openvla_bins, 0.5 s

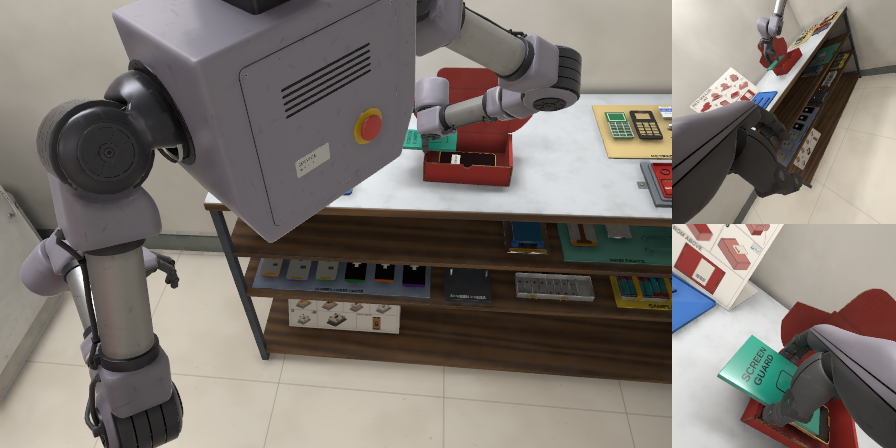R 236 -224 1422, 9 70 71, 20 -71 67, 71, tips 15 5 125, 25 91 125, 5 91 125, -12 42 58, -28 39 52. L -346 133 1060, 17 63 76, -65 65 -40, 50, tips 15 -15 124, 23 -79 125, 5 -79 125, -11 -40 66, -27 -38 59. Base. Camera 987, -9 -70 -71

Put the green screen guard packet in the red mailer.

207 135 135 128 128 128 148 128 128 128 128 128 128 128 128 128 128 128 128 128 128 128 128 128 128 128 128 128 133 128 128 128 128 128 128 128 128 128 128 128 128 128 128 128 128 128 128
